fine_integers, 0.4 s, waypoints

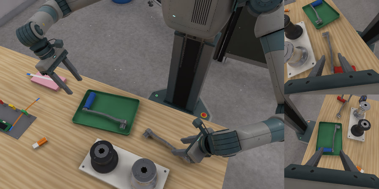R 540 -334 183, -6 43 -90, 99 15 0, 70. L 535 165 69, -11 -50 -86, -98 22 0, 55. Camera 935 207 905, -53 -29 -80, -47 88 0
53995,-33382,18253,-18141,-21012,-4143,6959,53525,16508,6879,16761,-20970,4606,5470

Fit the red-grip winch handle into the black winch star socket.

54031,-33356,18308,-18143,-21014,-4138,6959,53399,16198,6366,16761,-20966,4606,5170
